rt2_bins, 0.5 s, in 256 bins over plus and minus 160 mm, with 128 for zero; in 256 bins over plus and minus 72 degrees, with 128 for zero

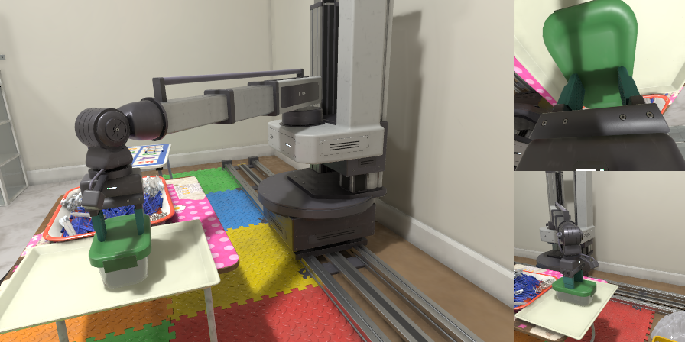R 629 486 79, 0 0 -100, 100 1 0, 55. Camera 543 1091 345, -27 -92 -29, -95 29 -5

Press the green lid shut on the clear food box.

0 129 128 128 128 128 128 132
